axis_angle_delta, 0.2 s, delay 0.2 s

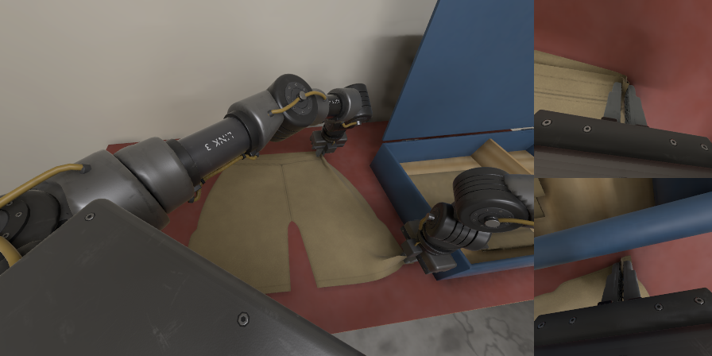R 448 -216 8, 8 -8 -99, -81 -58 -1, 4. L 711 121 9, 22 16 -96, 58 -81 0, 8. Base. Head 28 52. Camera 115 36 576, 54 29 -79, 47 -88 0

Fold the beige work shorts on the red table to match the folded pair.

right position: -0.6 0.7 2.1; rotation: -0.15 0.95 -0.28 1.9; gripper: 0.1
left position: -0.1 0.4 0.5; rotation: -0.87 -0.50 0.00 0.5; gripper: 0.7
base: 0.0 0.0 0.0
head: 0.0 -0.1
